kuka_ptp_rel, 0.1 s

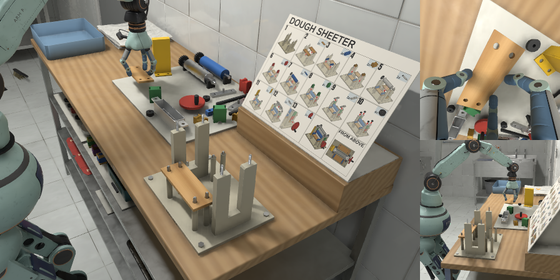R joints -26 38 81 -6 55 34, 509 248 84, 0 -3 -100, 100 -8 0, 59, tips 0 -44 146, 26 23 144, -26 23 145. Torso joints 280. Base. Camera 13 -978 660, 46 69 -56, 84 -54 2

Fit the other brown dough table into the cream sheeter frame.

PTP_REL {A1 1.27, A2 -1.27, A3 0.79, A4 -0.28, A5 0.73, A6 4.44}
GRIP(44.4)
